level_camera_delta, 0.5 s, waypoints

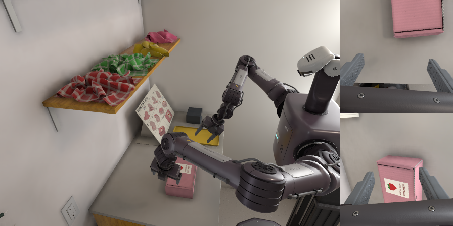R 147 716 894, -51 85 10, 83 52 -18, 70. L -49 699 611, -5 93 37, 92 19 -36, 100. Base. Camera 911, -2 53 85, 100 5 0

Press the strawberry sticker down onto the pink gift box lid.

R499501500500500500500 L499501499 B500500500
